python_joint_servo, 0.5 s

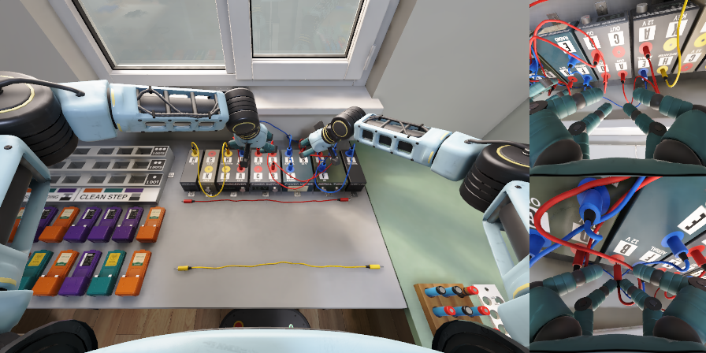R joints 80 35 -99 71 83 -43 -78, 650 -157 106, 42 27 -86, -47 88 5, 32, tips 19 -24 109, 19 25 109, -19 10 132, -19 -9 132. L joints 101 21 -110 92 72 -60 -21, 577 26 197, 47 -9 -88, 17 98 -1, 32, tips 19 24 109, 19 -24 109, -19 -16 131, -19 16 131. Torso joints 726. Base. Head 0 53. Camera 129 -1 637, 60 0 -80, 0 -100 0
right.servo_j([1.394, 0.613, -1.730, 1.245, 1.455, -0.751, -1.361])
right.gripper.move(0.032)
right.move_thumb(0.019, -0.024, 0.109)
right.move_index(0.019, 0.025, 0.109)
right.move_middle(-0.019, 0.010, 0.132)
right.move_ring(-0.019, -0.009, 0.132)
left.servo_j([1.757, 0.363, -1.924, 1.604, 1.256, -1.043, -0.360])
left.gripper.move(0.032)
left.move_thumb(0.019, 0.024, 0.109)
left.move_index(0.019, -0.024, 0.109)
left.move_middle(-0.019, -0.016, 0.131)
left.move_ring(-0.019, 0.016, 0.131)
torso.move(0.726)
base.move(0.000, 0.000, 0.000)
head.move(0.001, 0.925)

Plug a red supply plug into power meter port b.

right.servo_j([1.401, 0.609, -1.761, 1.238, 1.475, -0.716, -1.365])
right.move_index(0.019, 0.024, 0.109)
right.move_middle(-0.021, 0.004, 0.130)
right.move_ring(-0.019, -0.002, 0.129)
left.servo_j([1.759, 0.364, -1.923, 1.605, 1.259, -1.044, -0.362])
left.move_middle(-0.019, -0.015, 0.131)
left.move_ring(-0.019, 0.016, 0.130)
torso.move(0.724)
